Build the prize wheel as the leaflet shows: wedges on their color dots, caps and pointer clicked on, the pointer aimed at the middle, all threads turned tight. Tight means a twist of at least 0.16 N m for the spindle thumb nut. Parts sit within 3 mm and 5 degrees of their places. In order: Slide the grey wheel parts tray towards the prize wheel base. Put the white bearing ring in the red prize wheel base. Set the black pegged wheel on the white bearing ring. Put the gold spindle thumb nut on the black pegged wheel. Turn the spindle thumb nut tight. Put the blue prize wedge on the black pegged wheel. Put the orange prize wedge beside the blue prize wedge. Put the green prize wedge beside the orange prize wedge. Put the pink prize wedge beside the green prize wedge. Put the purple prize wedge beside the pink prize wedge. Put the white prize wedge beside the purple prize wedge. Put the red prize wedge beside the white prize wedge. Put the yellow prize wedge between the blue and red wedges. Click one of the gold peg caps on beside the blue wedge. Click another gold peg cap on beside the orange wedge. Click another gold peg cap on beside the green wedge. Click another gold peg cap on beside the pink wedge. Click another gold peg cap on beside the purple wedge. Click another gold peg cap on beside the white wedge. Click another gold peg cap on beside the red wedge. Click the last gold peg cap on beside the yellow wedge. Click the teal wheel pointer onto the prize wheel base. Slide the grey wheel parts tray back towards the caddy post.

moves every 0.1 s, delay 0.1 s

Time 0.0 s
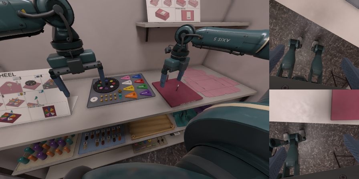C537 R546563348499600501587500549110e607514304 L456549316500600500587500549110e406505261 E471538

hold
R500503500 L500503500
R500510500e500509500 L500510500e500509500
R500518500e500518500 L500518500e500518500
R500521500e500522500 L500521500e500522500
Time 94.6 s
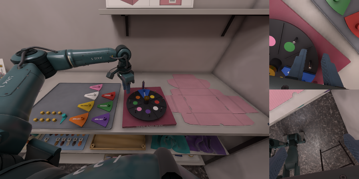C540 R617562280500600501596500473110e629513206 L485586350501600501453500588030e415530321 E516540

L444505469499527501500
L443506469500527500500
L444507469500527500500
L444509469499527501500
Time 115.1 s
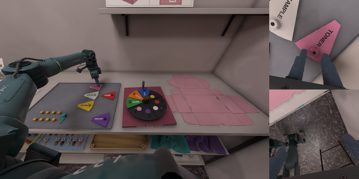C540 R617562280500600501596500473110e629513206 L430602389500600500460500592029e408538318 E516540

L500513500
L500509500
L500505500
hold
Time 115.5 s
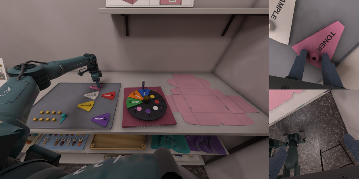C540 R617562280500600501596500473110e629513206 L430607389500600500460500592029e409541318 E516540

hold
L500500500500500500471
hold
hold
hold
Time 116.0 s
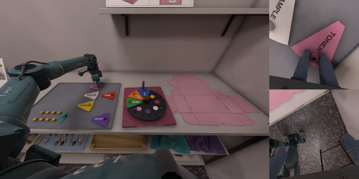C540 R617562280500600501596500473110e629513206 L430607389500600500460500592015e409541318 E516540

hold
hold
L500499500
L500495500
L500488500
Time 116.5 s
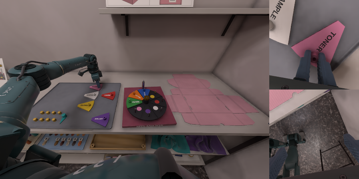C540 R617562280500600501596500473110e629513206 L430607389500600500460500592014e409541318 E516540

L503480497500503500500
L507474493500507500500
L516472484500516500500
L526474475500525500500
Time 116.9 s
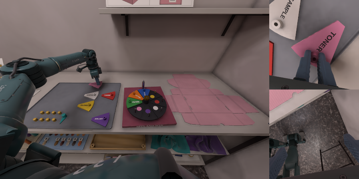C540 R617562280500600501596500473110e629513206 L432598387500600500467500594014e407538317 E516540

L536478467499533500500
L542480462499538500500
L544484459499541500500
L545487458499542499500e498492498
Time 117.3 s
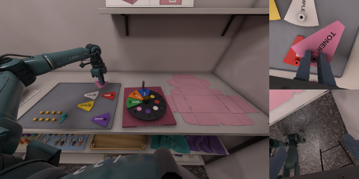C540 R617562280500600501596500473110e629513206 L447589373499600500515500599014e402534314 E516540

L546491458499543499500e502493501
L547493457499543500500e508494505
L547496457499543500500
L547496457500543500500
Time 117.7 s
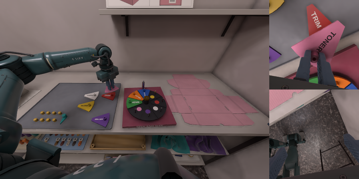C540 R617562280500600501596500473110e629513206 L466586356499600500570500571014e403532314 E516540

L547498457500543499500
L546500458499543499500
L543502461499540500500
L539503464500536500500e530498513
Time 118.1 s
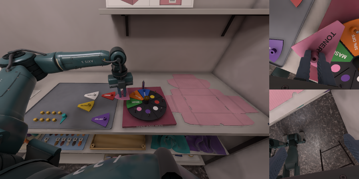C540 R617562280500600501596500473110e629513206 L486585338500600500599500517014e411531319 E516540

L532504470500530500500e525497510
L525505476500524499500
L518506483499517499500
L512506490499511500500
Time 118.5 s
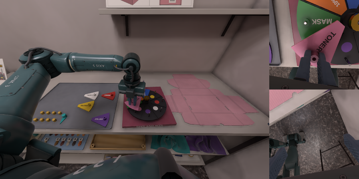C540 R617562280500600501596500473110e629513206 L498587326500600500597500476014e422531323 E516540

L506504496500505500500
L502502498
hold
hold
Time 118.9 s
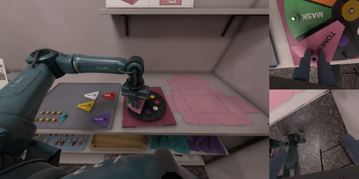C540 R617562280500600501596500473110e629513206 L501588324500600500595500469014e426532325 E516540

hold
L500502501
L500504501
L500505500
L500506500
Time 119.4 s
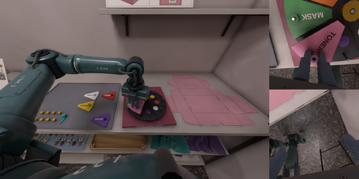C540 R617562280500600501596500473110e629513206 L500589324500600500595500469014e425532325 E516540

L500506500
L500506500
L500506500
L500506500
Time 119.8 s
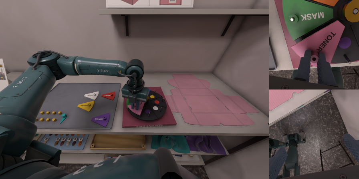C540 R617562280500600501596500473110e629513206 L500592324500600500595500469014e426533325 E516540

L500506500
L500506500
L500505499
L500505500
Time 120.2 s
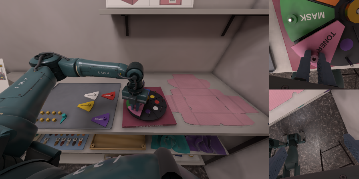C540 R617562280500600501596500473110e629513206 L500594324500600500595500469014e426535325 E516540

L500506500
L500506500
L500506500
L500506500
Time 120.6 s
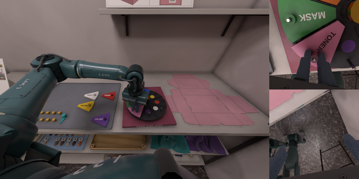C540 R617562280500600501596500473110e629513206 L500597324500600500595500469014e426536325 E516540

L500506500
hold
hold
hold
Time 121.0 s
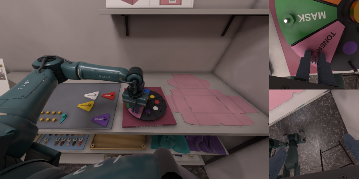C540 R617562280500600501596500473110e629513206 L501599324500600500595500469014e426537325 E516540

L500501500500500501515
hold
hold
hold
L500497500
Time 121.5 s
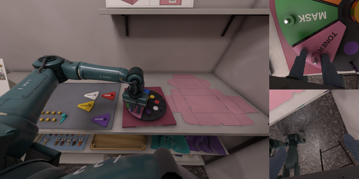C540 R617562280500600501596500473110e629513206 L500599324499600500595501469029e426537325 E516540

L500491500
L497484500500498500500
L491478499500494500500
L480477497500486500500
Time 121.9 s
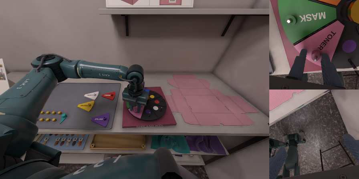C540 R617562280500600501596500473110e629513206 L500595324499600500595500470029e426535325 E516540

L467480495500476500500
L454487494500467500500e455492480
L446497493500461499500e448498472
L445506493499460500500e445503467
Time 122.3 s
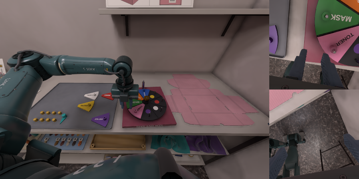C540 R617562280500600501596500473110e629513206 L487587322500600500600500502029e412532320 E516540

L449512493499463500500
L456514494500468500500
L466516495500475501500
L477516497499483501500
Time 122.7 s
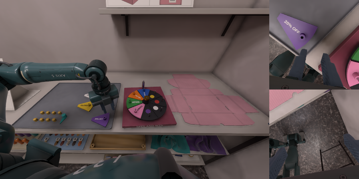C540 R617562280500600501596500473110e629513206 L466591320501600500585499553029e392534305 E516540

L487515499500491500500
L494511500500496500500
hold
L500501500
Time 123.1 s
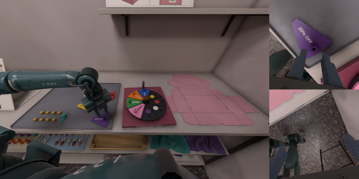C540 R617562280500600501596500473110e629513206 L459597319501600500575500566029e387537300 E516540

hold
hold
L501508500
L501515500
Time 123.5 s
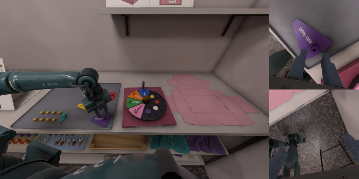C540 R617562280500600501596500473110e629513206 L459597319500600500575500566029e387537300 E516540

L501519500
L500518500
L500515500
L500511500
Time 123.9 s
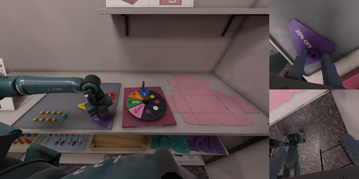C540 R617562280500600501596500473110e629513206 L459605319500600499575500566029e387539300 E516540

hold
L500502500
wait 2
L500500500500500500471
hold
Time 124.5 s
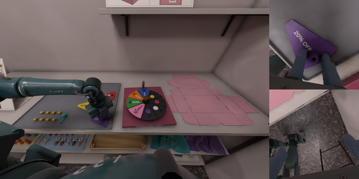C540 R617562280500600501596500473110e629513206 L459607319500600500575500566029e387540301 E516540

hold
hold
hold
hold
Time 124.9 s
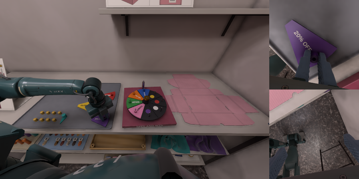C540 R617562280500600501596500473110e629513206 L459607319500600500575500566015e387540301 E516540

L500499500
L500493500
L501485500
L505476500500503500500
L511470500500509500500
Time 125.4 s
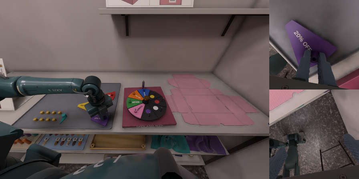C540 R617562280500600501596500473110e629513206 L460604319500600500575500566015e387539300 E516540

L526468499500519500500e521486521
L540469499500529500500e535484532
L553473500500539500500e549484539
L560479500500545500500e557485538
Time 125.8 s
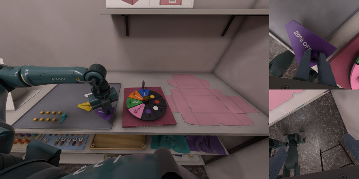C540 R617562280500600501596500473110e629513206 L470592318500600500589500545015e395534308 E516540

L564485499500547500500
L563491499500547500500
L559497499500544499500
L552501499500539499500
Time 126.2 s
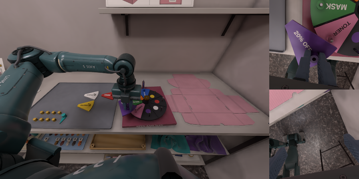C540 R617561280500600501596500473110e629513206 L495584318499600499598501480015e421529323 E516540

L543504499501532499500
L535506500501526499500
L524508500500518499500
L514508500500510500500
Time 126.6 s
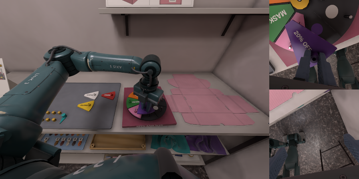C540 R617561280500600501596500473110e629513206 L514585318500600500577500436015e440530327 E516540

L506506500500505500500
hold
hold
hold
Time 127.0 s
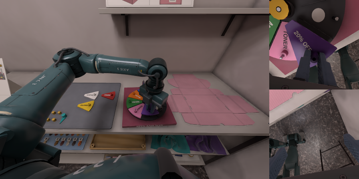C540 R617561280500600501596500473110e629513206 L518588318500600500570500429015e444532327 E516540

L500500500500499500500
L502502500501498500500
L502504501
L501505500
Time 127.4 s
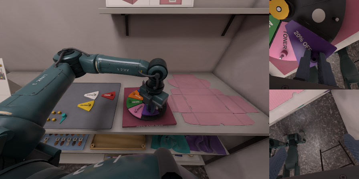C540 R617561280500600501596500473110e629513206 L519588318500600500571500430015e444532327 E516540

L500506500
L500506500
L500506500
L500506500
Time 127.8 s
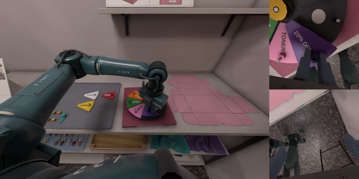C540 R617561280500600501596500473110e629513206 L519591318500600501571500430015e445533327 E516540

L500506500
L500506500
L500506500
L500506500
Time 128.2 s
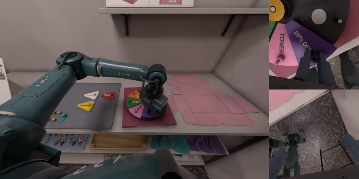C540 R617561280500600501596500473110e629513206 L519593318500600501571501430015e445534328 E516540

L500505500
L500505500
L500506500
L500506500
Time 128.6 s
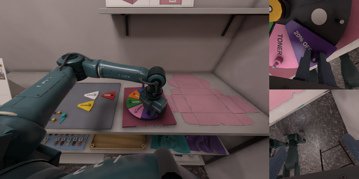C540 R617561280500600501596500473110e629513206 L519596318500600501571500430015e445536328 E516540

L500506500e501499500
L500504500
hold
hold
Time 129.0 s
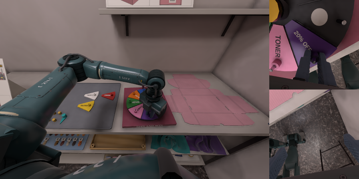C540 R617562280500600501596500473110e629513206 L519598318500600501571501430015e445536328 E516540

hold
L500500500500500500514
hold
hold
hold
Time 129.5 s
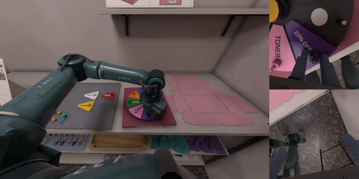C540 R617562280500600501596500473110e629513206 L519598318500600501571500430029e445536328 E516540

L500499500
L500493500
L499486500500499500500
L495477503500497500500
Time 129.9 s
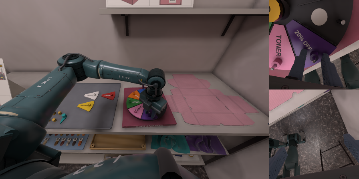C540 R617562280500600501596500473110e629513206 L519596318500600500572500430029e445536328 E516540

L487473507500493500500
L473476514500486500500
L460484521499479500500
L450493527499473500500
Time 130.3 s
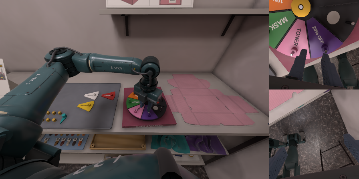C540 R617562280500600501596500473110e629513206 L511586322500600501581500442029e438531327 E516540

L445499530500470500500
L442502531500469501500
L441503531500469501500e453501480
L442504531500469500500e455501477
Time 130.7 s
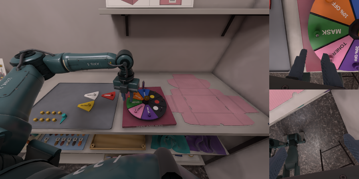C540 R617562280500600501596500473110e629513206 L488586335500600500598500481029e417532322 E516540

L443504531500469500500e461503477
L442505531500469501500e466504477
L442506532500469501500
L443507532501469500500
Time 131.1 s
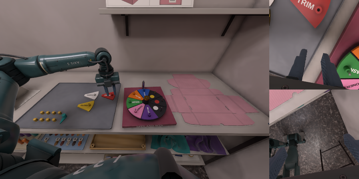C540 R617562280500600501596500473110e629513206 L463588348500600500596500526029e400532312 E516540

L444509530500470500500
L448510527500472500500
L454511525500475501500
L464512520500480501500
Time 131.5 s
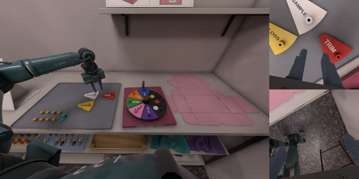C540 R617561280500600501596500473110e629513206 L440591360500600499577500564029e391535304 E516540

L473512515501485500500
L482511510501491500500
L490510505500495501500
L497506502
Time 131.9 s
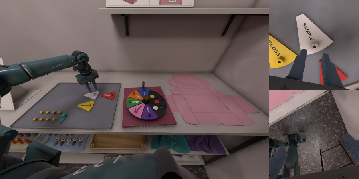C540 R617561280500600501596500473110e629513206 L430596365500600500563500578029e389537303 E516540

hold
hold
L500501500
L500507501
L500515501
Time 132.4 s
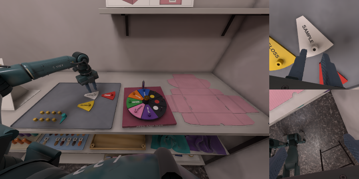C540 R617562280500600501596500473110e629513206 L429598366499600500562501578029e389537303 E516540

L500518500e500501501
L500517500
L500514500
L500512500
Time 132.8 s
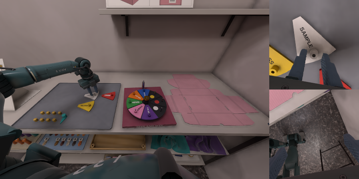C540 R617562280500600501596500473110e629513206 L429605366499600500562501578029e390539303 E516540

L500506500
hold
hold
hold
L500500500500500500471
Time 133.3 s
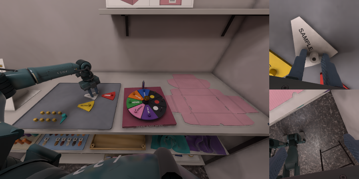C540 R617562280500600501596500473110e629513206 L429607366499600500562501578029e390540304 E516540

hold
hold
hold
hold
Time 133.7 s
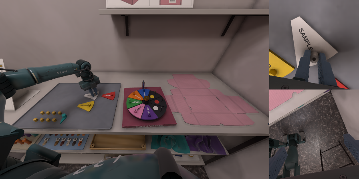C540 R617562280500600501596500473110e629513206 L429607366499600500562501578015e390540304 E516540

hold
L500497500
L500490500
L503482499
L508474497500501499500
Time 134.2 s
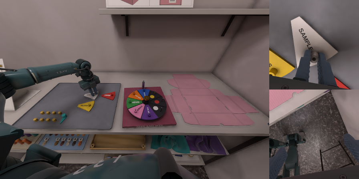C540 R617562280500600501596500473110e629513206 L429606366499600500562501578015e390539303 E516540

L519471493500504500500
L532471488500507500500
L545474484500509500500
L553477481500510500500
